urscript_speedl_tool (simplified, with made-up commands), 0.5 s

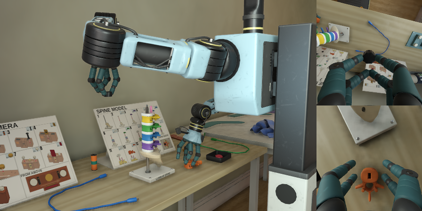R 115 428 1285, -31 94 -13, -38 0 93, 58, tips 19 -37 131, 19 37 131, -19 37 131, -19 -37 131. L -185 98 1025, -7 100 4, -52 0 -85, 21, tips 19 18 130, 19 -19 130, -19 -5 126, -19 5 126. Base. Camera 466, 0 15 99, 100 1 0

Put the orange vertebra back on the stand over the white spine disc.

right: speedl(in_tool([-0.002, 0.001, 0.007, 0.00, 0.00, 0.00]), a=5)
right: rq_move(239)
right: set_thumb([0.000, 0.047, -0.011])
right: set_index([0.000, -0.064, -0.019])
right: set_middle([0.000, -0.065, -0.019])
right: set_ring([0.000, 0.065, -0.019])
left: speedl(in_tool([0.000, 0.000, 0.000, 0.00, 0.00, 0.00]), a=5)
left: rq_move(241)
left: set_thumb([0.000, 0.000, 0.000])
left: set_index([0.000, 0.000, 0.000])
left: set_middle([0.000, 0.000, 0.000])
left: set_ring([0.000, 0.000, 0.000])
set_base([0.000, 0.000, 0.000])
